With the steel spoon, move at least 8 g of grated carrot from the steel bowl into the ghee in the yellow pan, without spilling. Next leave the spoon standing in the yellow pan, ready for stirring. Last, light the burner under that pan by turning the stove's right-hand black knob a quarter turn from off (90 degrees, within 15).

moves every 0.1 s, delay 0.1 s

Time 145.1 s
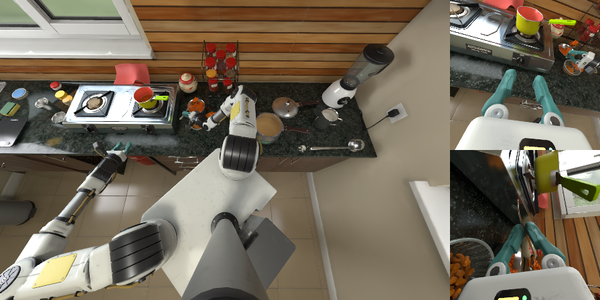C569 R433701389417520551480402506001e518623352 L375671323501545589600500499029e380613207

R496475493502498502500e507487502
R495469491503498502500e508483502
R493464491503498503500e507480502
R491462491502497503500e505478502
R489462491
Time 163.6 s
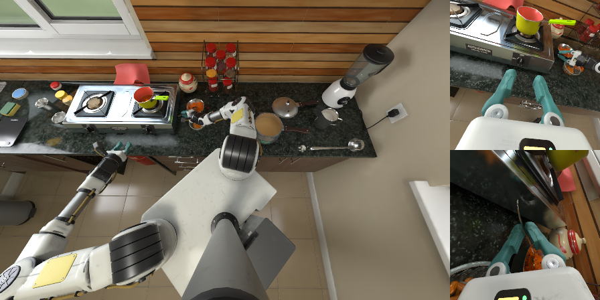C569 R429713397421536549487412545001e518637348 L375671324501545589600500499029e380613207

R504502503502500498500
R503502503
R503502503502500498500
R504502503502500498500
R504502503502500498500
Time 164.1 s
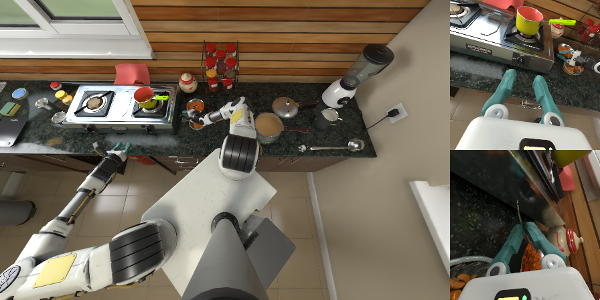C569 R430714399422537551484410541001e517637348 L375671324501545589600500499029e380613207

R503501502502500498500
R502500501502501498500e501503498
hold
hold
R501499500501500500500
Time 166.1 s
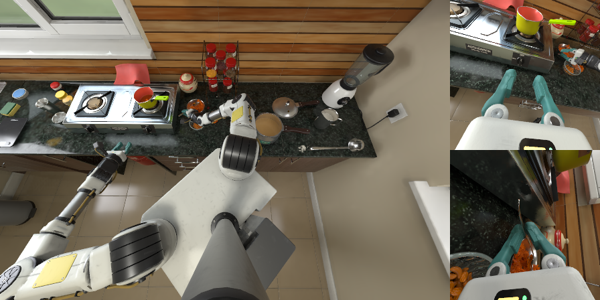C569 R430710397427538556474408529001e518632349 L375672323501545589600500499029e380613207

R498490492506501501500
R499489492509501503500
R498488491510501504500
R498488491510501504500
R498490491509501504500
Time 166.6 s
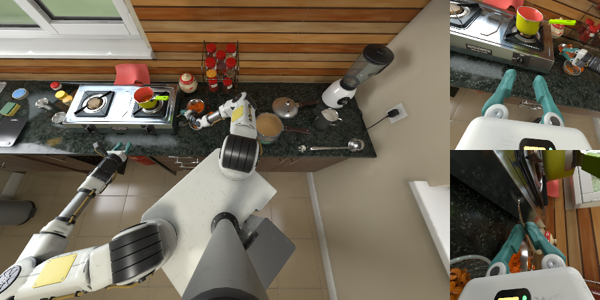C569 R429705394426528562478404517001e519633349 L375671323501545589600500499029e380613207

R498492493507501503500
R499494496504501502500
hold
hold
hold
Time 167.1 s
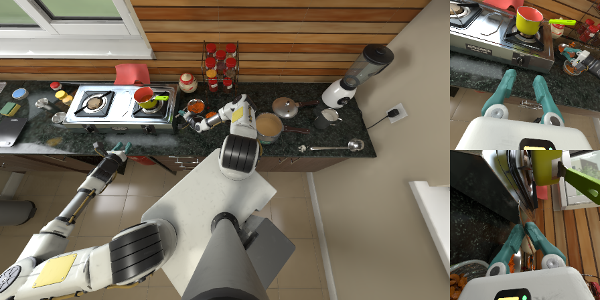C569 R428702392426520565481402510001e519634348 L375672324501545589600500499029e380613207

hold
hold
R498497499497501503500
R496495499494503507500
R495493500491504510500
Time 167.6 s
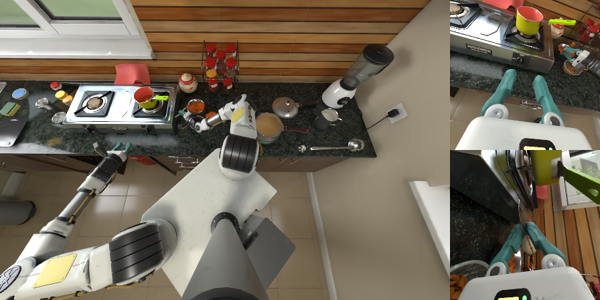C569 R427702392426520565484402513001e519634348 L375671323501545589600500499029e380613207

R494491500490505512500
R495490501489505513500
R496491502489505513500
R497492503488505513500
R498492504488505513500e504509495
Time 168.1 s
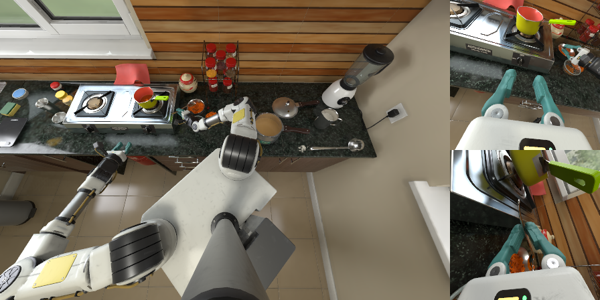C569 R424698393428517567507405532001e520637347 L375672324501545589600500499029e380613207

R500492505489505513500
R501493506489505513500
R501494506489505513500
R502496506489505513500
R502500505492504509500
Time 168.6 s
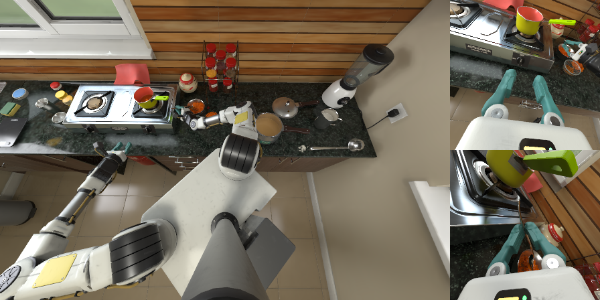C569 R424695396431515571532419549001e522641344 L375671324501545589600500499029e380613207

R501505502496502505500
R499509499500501500500
R498513498503501496500
R497515496504500495500
R498516496504500494500
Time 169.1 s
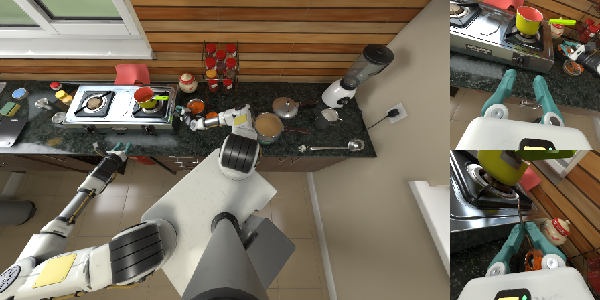C569 R423699397433515572536421550001e518644343 L375671324501545589600500499029e380613207

R499515497503498492500
R499514497502496490500
R501512499500495489500
R502511499499494487500
R503510500499494487500
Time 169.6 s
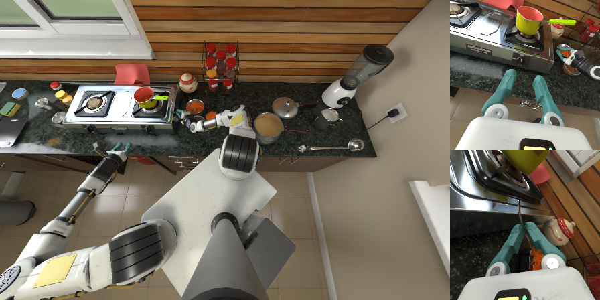C569 R423707396432523569520415549001e515643344 L375671323501545589600500499029e380613207

R504508501498494489500
R505506502499496491500
R505505502500497493500
R504504502501498495500
R504503502501499497500
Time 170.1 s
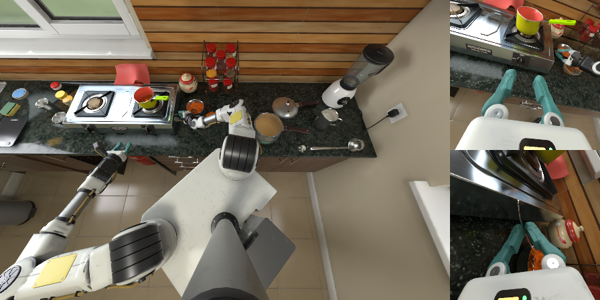C569 R425711397431536563501414550001e515639347 L375671324501545589600500499029e380613207

R504503502501500497500
R505503502502500497500
R505503503502500498500
R504503503502500498500
R504503502502500498500
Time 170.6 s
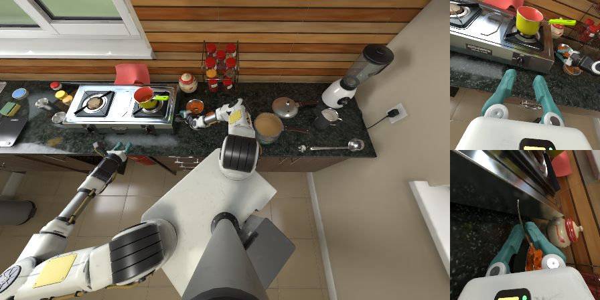C569 R426713398433537564497412548001e514639347 L375671324501545589600500499029e380613207

R504503502502500498500
R504502502501500498500
R504502502501500498500
R505502503501500498500
R505502503502500498500
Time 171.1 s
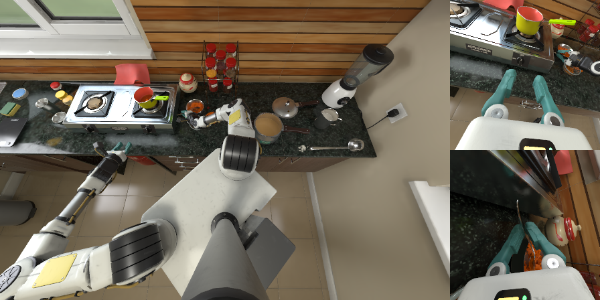C569 R428714400434538565493411544001e514638347 L375671324501545589600500499029e380613207

R504502502502501497500
R503502501502501497500
R502501500501500498500
hold
R501500500500500499500
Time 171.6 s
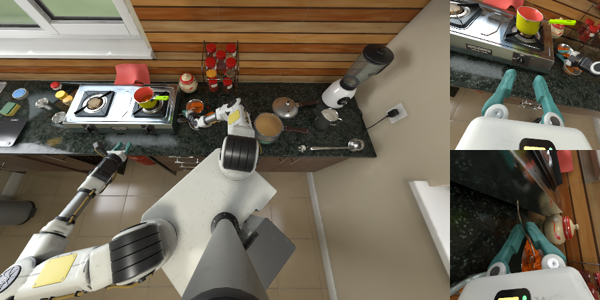C569 R430715401436538567489410541001e513638347 L375671324501545589600500499029e380613207

R501499500
R501498500501500499500
R501497500501500499500
R501497500501500498500
R501496500502500498500
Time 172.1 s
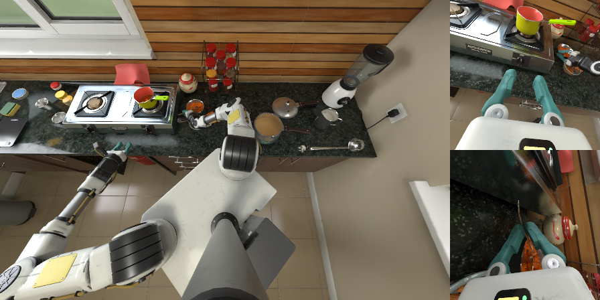C569 R430715401437539567488410541001e513637347 L375671323501545589600500499029e380613207

R501496499502500498500
R501497499503500497500
R500498499503500496500
R500498499503500496500
R500497499503500497500
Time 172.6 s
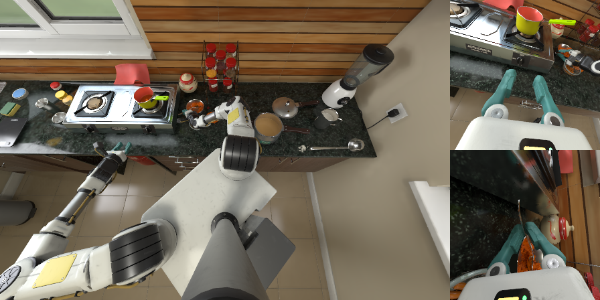C569 R430714401439539569483409537001e512635348 L375671323501545589600500499029e380613207

R500497499503500496500
R500497498504500496500
R499497498504501497500
R498497497506501498500
R497496496507501499500
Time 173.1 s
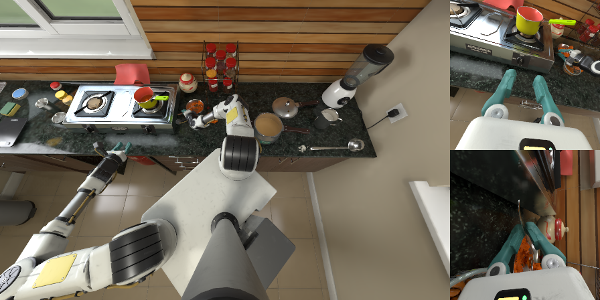C569 R429713400442538572477408531001e510635349 L375671323501545589600500499029e380613207

R496495496509501500500
R495494496509501501500
R494491495508501502500
R494487494507501502500
R493485493506501502500e499503499
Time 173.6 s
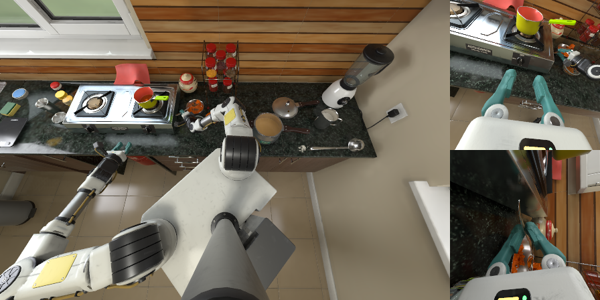C569 R426710398443527577479404518001e507637348 L375671323501545589600500499029e380613207

R492485493506500502500
R494487494505500502500
R495489496504500502500
R497493497
hold
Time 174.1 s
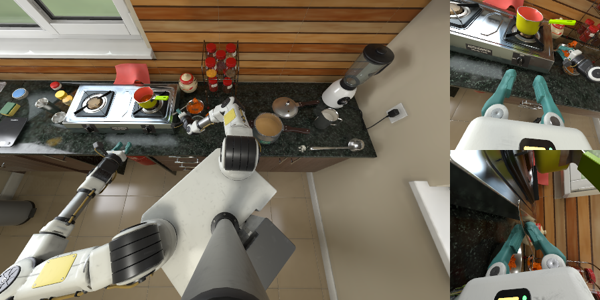C569 R423703396442519579482402510001e507637348 L375671323501545589600500499029e380613207

hold
hold
hold
hold
hold
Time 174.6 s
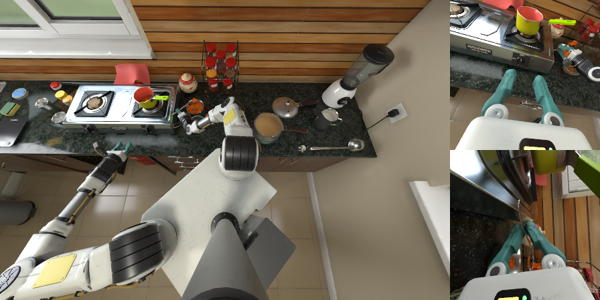C569 R423703396442519579482402510001e507637348 L375671323501545589600500499029e380613207

hold
hold
hold
hold
R502497497501498500500
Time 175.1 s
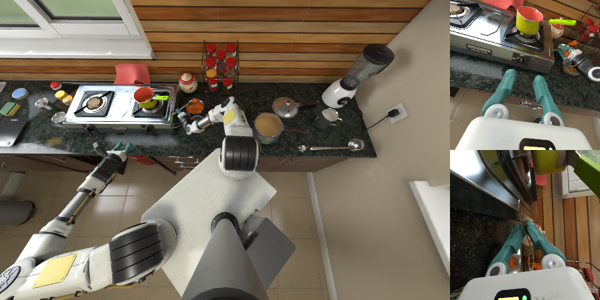C569 R423703396442519579482402510001e507637348 L375671323501545589600500499029e380613207

R503495493502495500500
R505492487502490500500
R506489482503486501500
R509486479503482501500
R510484478504480501500
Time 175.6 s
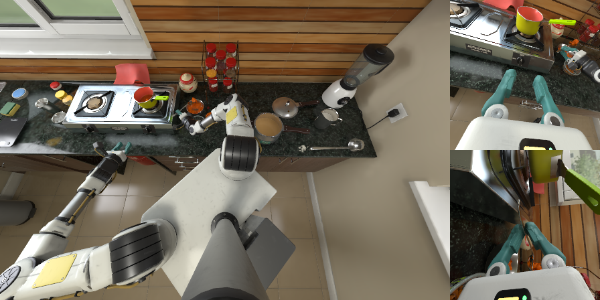C569 R425700390431516570481402504001e513631350 L375671323501545589600500499029e380613207

R510480481504481500500
R510475484503484500500
R508469488502487500500
R505464492501490501500
R502460495501493501500e512468502
